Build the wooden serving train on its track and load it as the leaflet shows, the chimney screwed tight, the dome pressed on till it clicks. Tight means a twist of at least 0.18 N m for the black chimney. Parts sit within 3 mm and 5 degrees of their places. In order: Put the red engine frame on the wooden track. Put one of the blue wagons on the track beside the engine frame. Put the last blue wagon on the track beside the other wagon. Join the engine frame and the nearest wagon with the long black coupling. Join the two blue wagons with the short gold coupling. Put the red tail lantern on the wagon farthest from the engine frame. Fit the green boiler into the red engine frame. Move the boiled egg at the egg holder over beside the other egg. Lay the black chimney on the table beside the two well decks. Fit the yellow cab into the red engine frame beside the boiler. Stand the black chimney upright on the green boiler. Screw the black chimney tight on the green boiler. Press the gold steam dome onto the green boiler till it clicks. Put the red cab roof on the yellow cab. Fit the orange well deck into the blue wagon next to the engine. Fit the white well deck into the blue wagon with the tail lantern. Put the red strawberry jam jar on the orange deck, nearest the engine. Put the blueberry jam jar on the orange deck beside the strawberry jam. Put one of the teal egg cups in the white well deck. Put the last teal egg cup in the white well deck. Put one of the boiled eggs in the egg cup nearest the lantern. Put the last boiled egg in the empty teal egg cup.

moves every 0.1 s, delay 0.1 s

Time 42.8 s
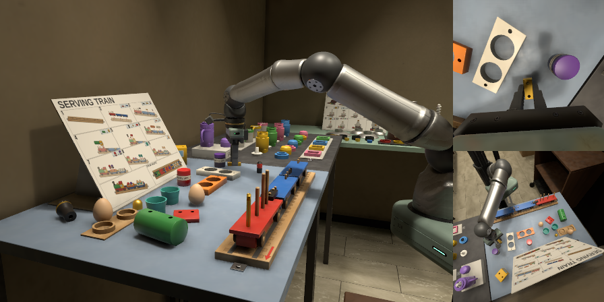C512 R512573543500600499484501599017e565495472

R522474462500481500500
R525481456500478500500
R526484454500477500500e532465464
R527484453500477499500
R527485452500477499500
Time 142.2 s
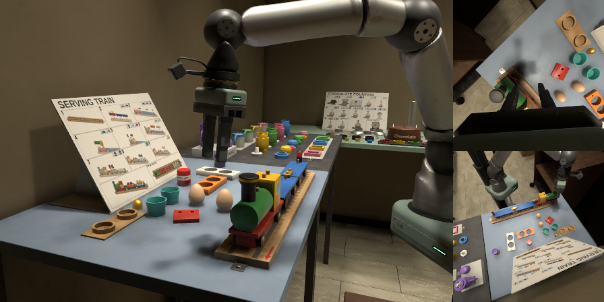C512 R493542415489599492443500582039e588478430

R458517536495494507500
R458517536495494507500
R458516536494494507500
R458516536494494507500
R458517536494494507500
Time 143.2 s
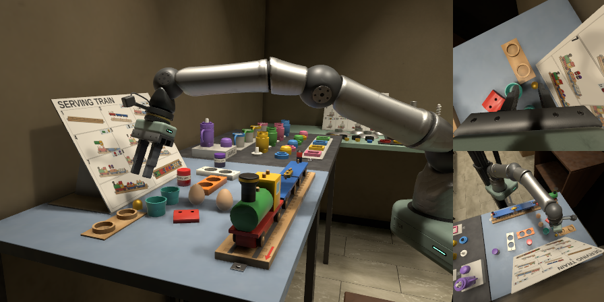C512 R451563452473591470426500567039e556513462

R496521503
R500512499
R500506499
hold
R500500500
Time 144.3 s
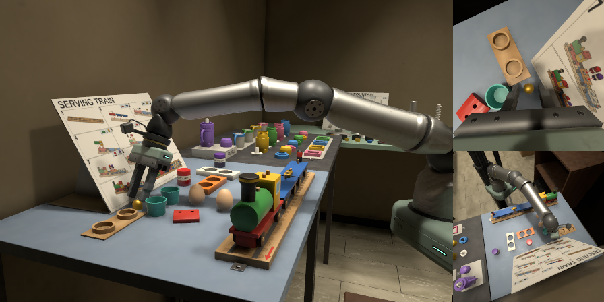C512 R449578453472591469426500567039e555515461

R501508500
hold
R500500500
R500500501500500500475
hold
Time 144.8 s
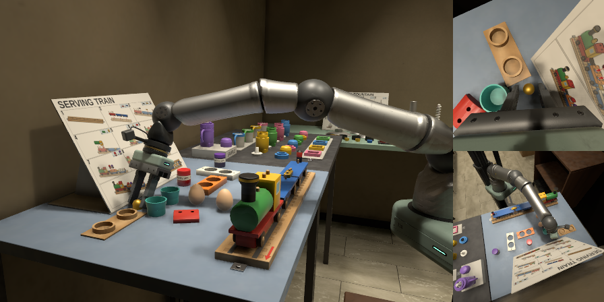C512 R449580453471590469425500567034e555515461

hold
hold
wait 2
R501487499
R504474497500499500500
R517466489500498500500e514467486
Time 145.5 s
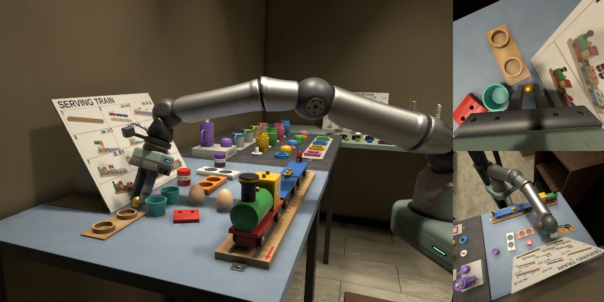C512 R450574453471590468425499566023e556512461

R531465480500497499500
R542467473500496499500
R547475471500495499500
R549478469500494499500
R550477468501494499500
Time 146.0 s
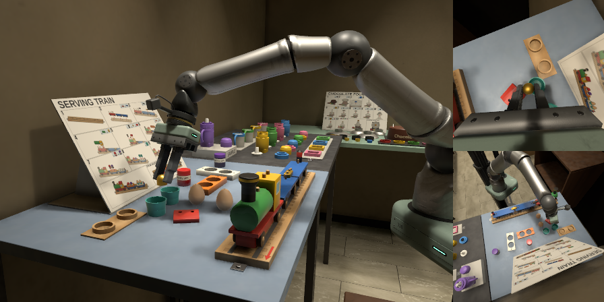C512 R472558439474590466420500560023e575484449

R550477469501495499500
R550478469500495499500
R549478469500495500500
R549478468500494500500
R549477468500494499500
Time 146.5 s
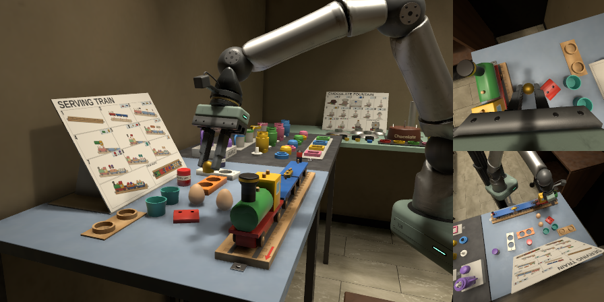C512 R500546421477590464415499552023e599465446

R547480470500495499500
R540496475501496499500
R530513481501497499500
R516521489500498499500
R505519497
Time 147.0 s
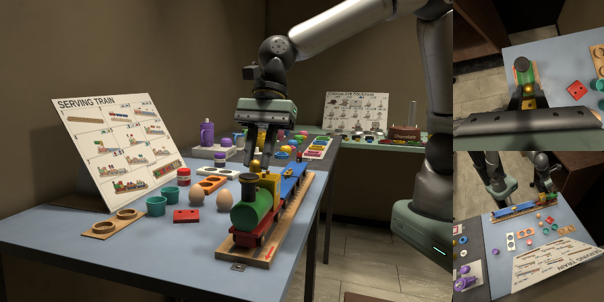C512 R519546410481591463411500546023e613458446

R500513500
R500506500
hold
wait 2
R500501500
R499503500500500501500
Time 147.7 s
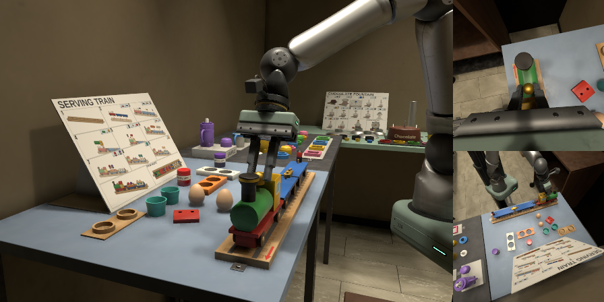C512 R519550410481591463411500546023e611459446

R499505500
R500505500
R500504500
R500504500
R500505500
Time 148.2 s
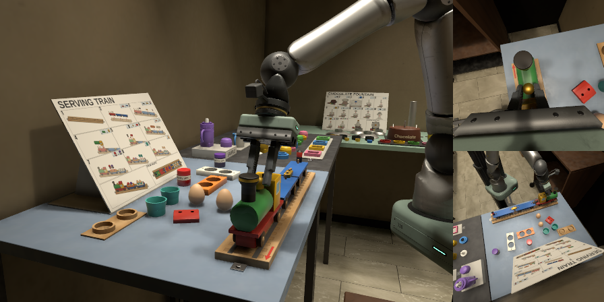C512 R519552410480591463411500546023e611459446

R500506500
R500508500
R500506500
R500508500500500500500
R500510500
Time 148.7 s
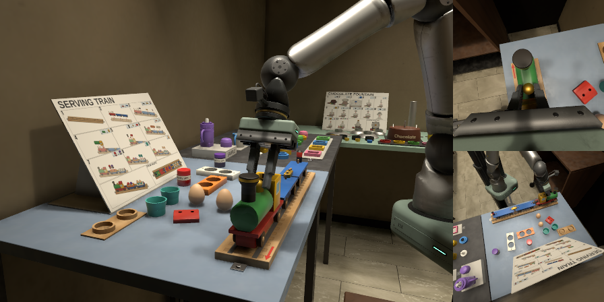C512 R519554410480590462411499546023e610459446

R500511500
hold
hold
R500506500501500499510
R500502500501500499509
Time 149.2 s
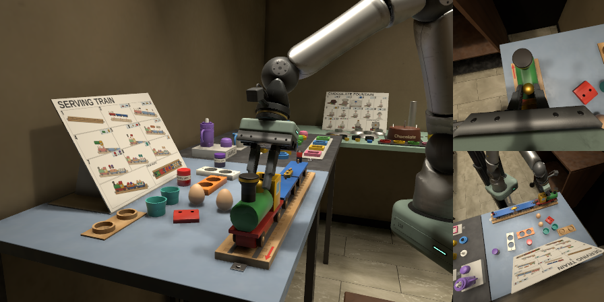C512 R519554410479590461411499546024e610459446

R499498499
hold
R500499500
hold
hold
hold
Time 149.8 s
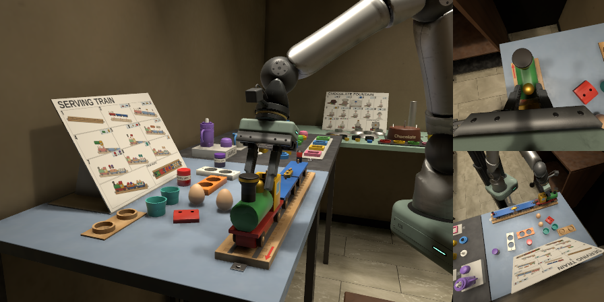C512 R519554410480590462411500546032e610459446

R500487500
R498475502501499499540
R487473511505494498540
R473480520508488496536
R463496528512483495500
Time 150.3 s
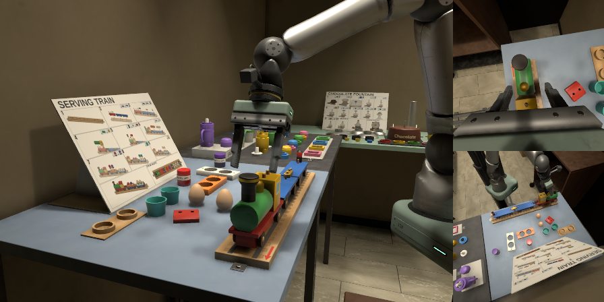C512 R513543414486593467407500537073e606461445

R457511533514480496500
R454519535515480497500
R454521536515480498500
R458527533514481499500
R463535528512484500500
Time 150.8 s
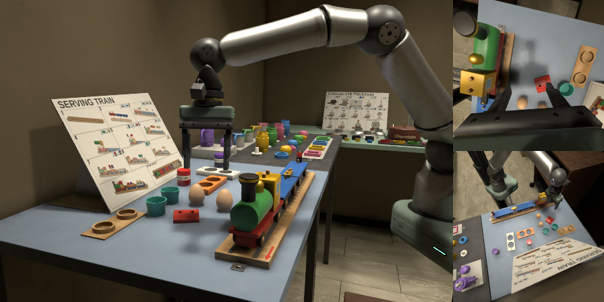C512 R489553433500600491400500500073e578482442

R474540519509489501500
R486541510505494501500
R494533504
R498524501
R500513500
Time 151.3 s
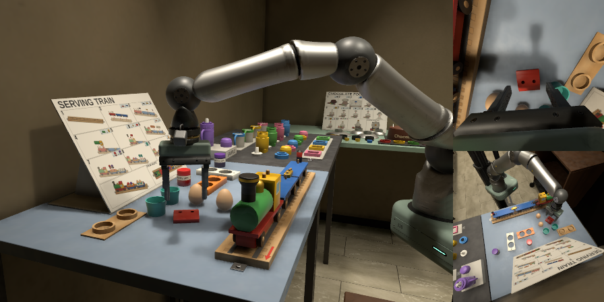C512 R481572439500600500401500489073e569493441

hold
R500501500
hold
hold
hold
R500508500500499500500
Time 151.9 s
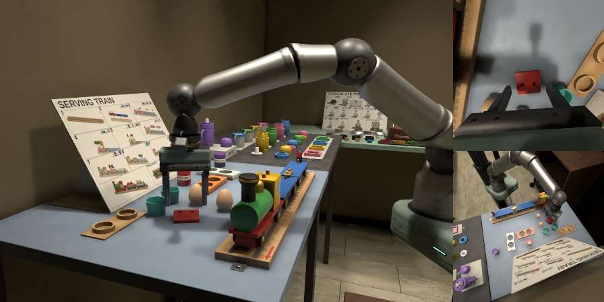C512 R481574439500600500401500489073e569494441

R500516499
R500518499
R500514500
R500508500
hold
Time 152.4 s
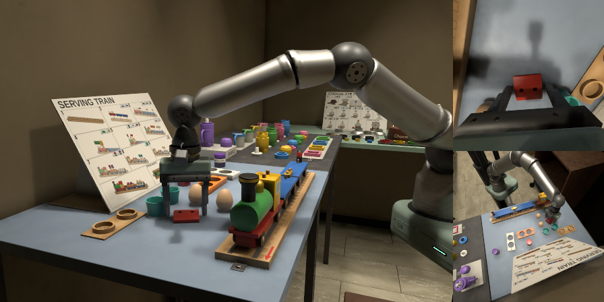C512 R481581439500600500401500488073e568496441

hold
R500500500500500500475
hold
hold
hold
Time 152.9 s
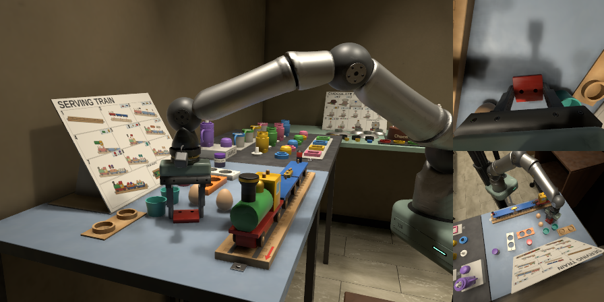C512 R481581439500600500401500488057e568496441

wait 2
R501487500500499500500
R503472499500498500500
R511458496500492500500
R521452492500484500500
R534454488501476500500
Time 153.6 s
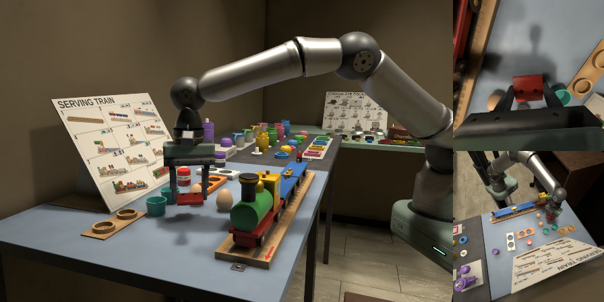C512 R486564437499600500403499475057e575486441

R543460484501471499500
R546463483500468499500
R547465483500467499500
R547465483500467499500
R546468483500467499500
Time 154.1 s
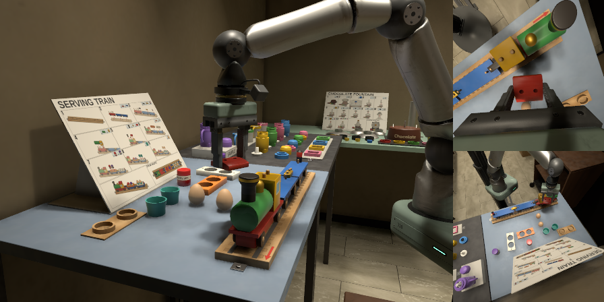C512 R511544428499600500434500425057e598465445

R540485486500472499500
R531504489500478499500
R516516493500488499500
R505519498500496500500
R500514500
